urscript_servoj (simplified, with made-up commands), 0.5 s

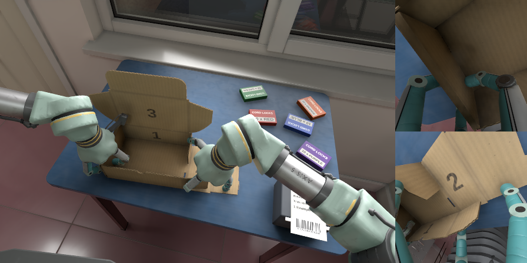R joints 72 55 -74 115 -119 90 9, 462 -202 45, 10 34 -94, -92 -33 -21, 126, tips 0 -102 135, 72 39 147, -25 16 146. L joints 101 17 -115 102 -113 77 -30, 493 47 20, 12 -1 -99, -5 -100 0, 14, tips 0 15 133, 11 -8 133, -14 -9 133. Torso joints 202. Base. Camera 194 -214 620, 58 4 -81, 10 -99 2
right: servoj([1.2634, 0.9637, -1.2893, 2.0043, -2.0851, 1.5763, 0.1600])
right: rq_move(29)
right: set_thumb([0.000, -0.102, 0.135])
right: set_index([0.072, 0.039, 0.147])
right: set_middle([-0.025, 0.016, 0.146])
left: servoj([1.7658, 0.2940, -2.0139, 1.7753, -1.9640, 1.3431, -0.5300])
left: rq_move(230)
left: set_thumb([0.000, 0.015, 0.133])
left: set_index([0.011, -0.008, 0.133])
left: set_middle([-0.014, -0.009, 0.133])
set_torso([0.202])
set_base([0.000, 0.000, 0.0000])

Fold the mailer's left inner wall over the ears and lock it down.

right: servoj([1.2019, 0.9752, -1.2702, 1.9813, -2.0342, 1.5195, 0.1600])
right: rq_move(57)
right: set_thumb([0.000, -0.097, 0.138])
right: set_index([0.062, 0.049, 0.148])
right: set_middle([-0.024, 0.014, 0.146])
left: servoj([1.7630, 0.2909, -2.0152, 1.7719, -1.9643, 1.3427, -0.5301])
left: rq_move(249)
left: set_thumb([0.000, -0.001, 0.119])
left: set_index([-0.013, 0.008, 0.110])
left: set_middle([0.013, 0.008, 0.109])
set_base([0.000, 0.000, 0.0003])
